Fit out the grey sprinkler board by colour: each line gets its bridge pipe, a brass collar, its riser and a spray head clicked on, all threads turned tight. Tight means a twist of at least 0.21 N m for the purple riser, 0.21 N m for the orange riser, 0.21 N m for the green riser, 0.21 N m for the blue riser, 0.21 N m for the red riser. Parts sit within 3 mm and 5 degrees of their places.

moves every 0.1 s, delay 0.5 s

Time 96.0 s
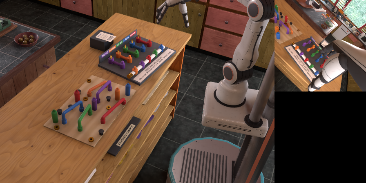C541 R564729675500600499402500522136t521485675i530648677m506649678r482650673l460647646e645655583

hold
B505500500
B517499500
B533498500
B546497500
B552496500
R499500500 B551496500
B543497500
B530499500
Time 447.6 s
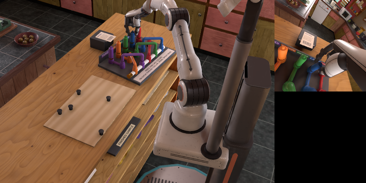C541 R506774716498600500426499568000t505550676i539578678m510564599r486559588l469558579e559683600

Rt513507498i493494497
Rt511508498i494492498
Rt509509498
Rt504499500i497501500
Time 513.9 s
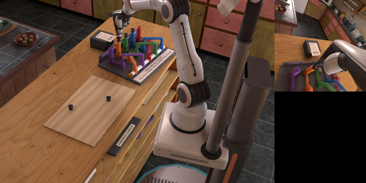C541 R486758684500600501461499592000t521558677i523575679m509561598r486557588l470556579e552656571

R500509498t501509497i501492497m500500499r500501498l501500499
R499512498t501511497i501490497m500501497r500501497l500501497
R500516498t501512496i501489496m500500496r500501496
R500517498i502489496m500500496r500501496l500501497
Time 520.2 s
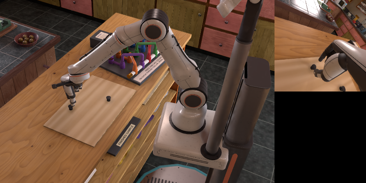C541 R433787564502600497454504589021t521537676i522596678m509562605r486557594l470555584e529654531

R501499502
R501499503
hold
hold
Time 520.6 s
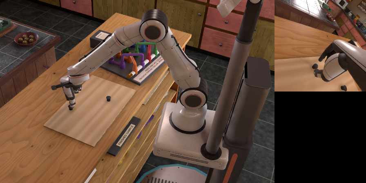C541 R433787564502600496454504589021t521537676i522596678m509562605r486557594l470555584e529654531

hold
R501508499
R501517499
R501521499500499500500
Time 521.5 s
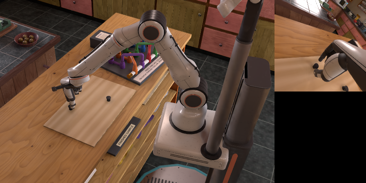C541 R433792565502600496454504589021t521537676i522596678m509562605r486557594l470555584e525656532

Rt500502500i499498500
Rt500504500i499496500
Ri500496500
Rt500504500i500495500
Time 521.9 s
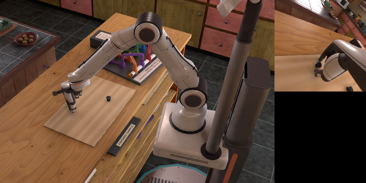C541 R433796565502600497453504588021t521537676i522596678m509562605r486557594l470555584e524657532

Rt500503500i501495500
Rt500503500i501495500
Rt500503500i501495500
Rt500503500i500495500
Rt500503500i500495500
Rt500502500i500497499
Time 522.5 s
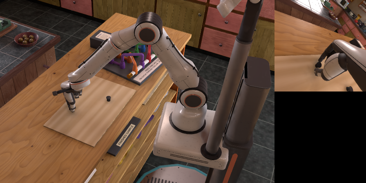C541 R433796565502600497453504588014t521542676i522592678m509562605r486557594l470555584e524657532

Rt501506498i501493497m500500497r500500497l500500498
Rt501511496i501490496m500499495r500500496l501500496
R502499502t501512497i501490497m500500495r500500496l501501496
R504493509m500500495r500500496l501501496
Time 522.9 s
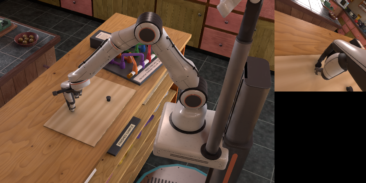C541 R433796565502600497453504588009t521544677i522587679m509562605r486557594l470555584e524657532

R508486519m500500496r500500496l501501496
R513482532i502490497m500500496r500501496
R517482543m500500496r500501496l500501497
R519482548499500500500m500500496r500501496l500501497
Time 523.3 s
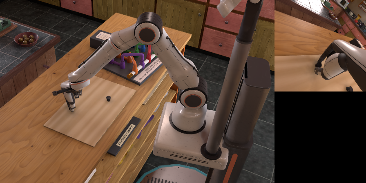C541 R433796565502600497453504588006t522546676i522584677m509562602r486557591l470556581e524657532

R520483550m500500496r500501496l500501497
R520483550500501499500m500500496r500501497l500501497
R520484550
R519484549m500501497r499502498l500501499
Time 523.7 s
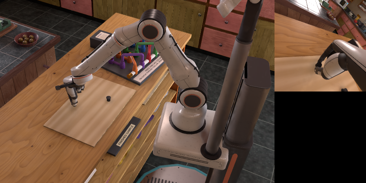C541 R437790575502600497453504588006t522546676i523585678m509562597r486557586l470557577e530653536

R519484548
R520483550500500500500
R520484550r500502499
R520484549
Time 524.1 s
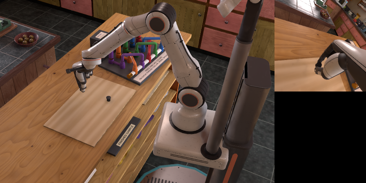C541 R446783596503600495454506588006t522546676i523585678m509563591r486558581l469558573e538650543

R520484548
R520483549
R520484549
R520484549500500499500
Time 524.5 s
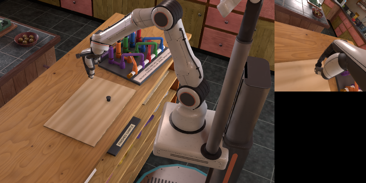C541 R455777617503600494454506588007t522546676i523585678m509564589r486560580l469559572e543649549

R520485548
R519485548
R519487545
R515490536
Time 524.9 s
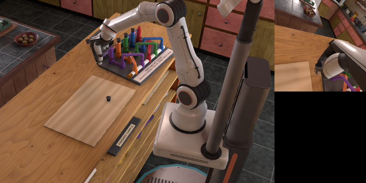C541 R464770638502600494453506588007t522546676i523585678m509564589r486561580l469559572e547650556

R511494525
R505497511501501500500
R502499502
hold
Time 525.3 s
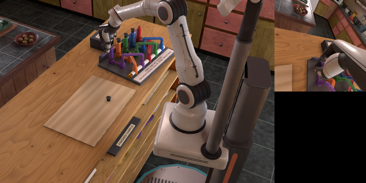C541 R472764659503600493453508588007t522546676i523585678m509564589r486561580l469559572e548654564

hold
hold
hold
R500499497
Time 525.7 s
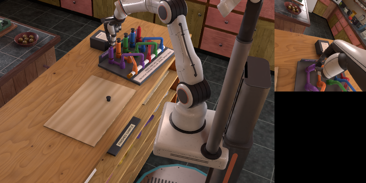C541 R476762669503600493454508588007t522546676i523585678m509564589r486561580l469559572e548655568

hold
hold
hold
R502500498
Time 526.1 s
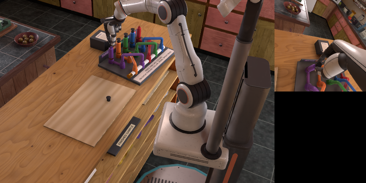C541 R476762669503600494454507589007t522546676i523585678m509564589r486561580l469559572e548655568

R502502498
R502503498
R501503499
R501502499
hold
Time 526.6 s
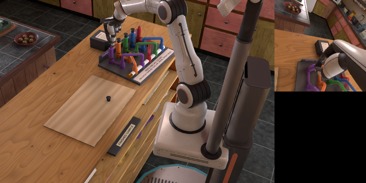C541 R476762668503600494454507589007t522546676i523585678m509564589r486561580l469559572e548655567

hold
hold
Rt500505499i500495499
Rt500501500i500499500
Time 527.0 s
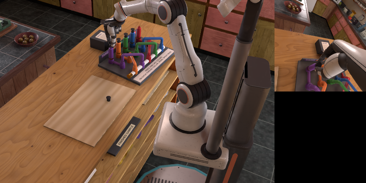C541 R476764668503600494454507589007t522546676i523585678m509564589r486561580l469559572e548655568

Rt500499500i500501500
Rt500499500i500501500
Rt500498500i500502500
Rt500497500i500503500
Rt500495500i499506500m500499506r500497504l501498503
Rr500496505l501496505
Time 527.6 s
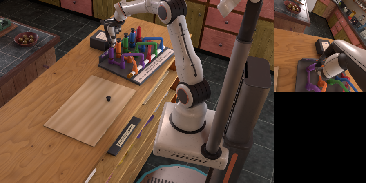C541 R476764668503600494454507589008t522545677i522586678m509564589r486561580l469559572e548655567

Ri499504500m500497507r500497509l501497507
Rm500499508r500500506
R501495499501499501500m500501506r500500504
R501489499503499502500m499501506r500500503l500500502
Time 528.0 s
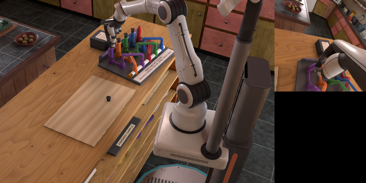C541 R476764668503600494454507589013t521542677i523589678m509563589r486561580l469559573e548655567

R501484499505499503500r500500503l500500502
R501484498505499503500m500500503r500500503l500500503
R500487499504500503500m500501502r500500503
Rl501500502
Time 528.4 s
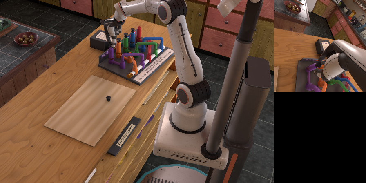C541 R476764668503600494454507588017t521539677i522594678m509561599r486558589l470556580e549655567

R501498499
Rm500500501
R501499499
Rt500505500i500495500
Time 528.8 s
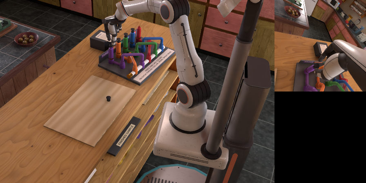C541 R476758668499600500453499588018t521539677i522594678m509561604r486558592l469556583e551652563

hold
Rt500505500i500494500
Rt500504500i500494500
Rt500504500i501494500
Rt500504500i501494500
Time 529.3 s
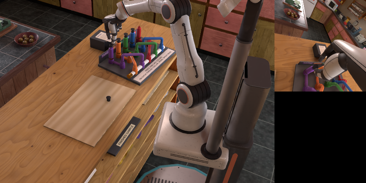C541 R476757668498600501453498588018t521539677i522594678m509562605r486558594l470555584e551652563

Rt500504500i501494500
Rt499504500i500494500
Rt499504500i500494500
Rt500504500i501494500
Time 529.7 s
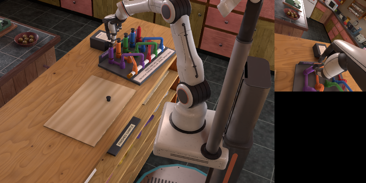C541 R476757668498600501453498588008t522546677i522587678m509562605r486558594l470555584e551652563

Rt501505500i501495500
Rt500505500
Rt500505500
Rt500501499i500498499
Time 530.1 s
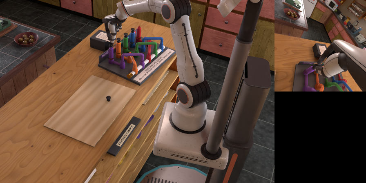C541 R476757668498600501453498588000t521551677i523579679m509562605r486558594l470555584e551652563

Rt500504498i500494498m500500499r500500499l500500499
Rm500500496r500500497l500501498
Rm500499495r500500496l500500497
R501501499500499500500i501496499m500500495r500500496l501501496
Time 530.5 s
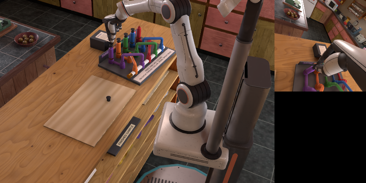C541 R476757668498600501453498588000t521556677i524575679m509562605r486558594l470555584e551652563

R501506499500499499500m500500496r499500496
R501509499500499499500m500501497r499501497l500501498
R501507499r500501498l500500499
R501506499i501494498m500500499r500501498l500500499
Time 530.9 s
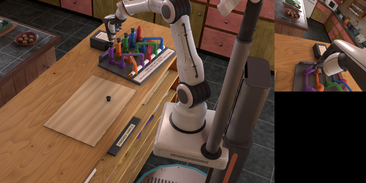C541 R476757668498600501453498588000t521556676i523573678m509562603r486558592l470556583e551652563

R501509498t501507498i501490497
R501512498t501511497i502488496m500500497r500501497l500501497
R501515498i502488496m500500496r500501496l501501497
R502516498m500500496l501501497
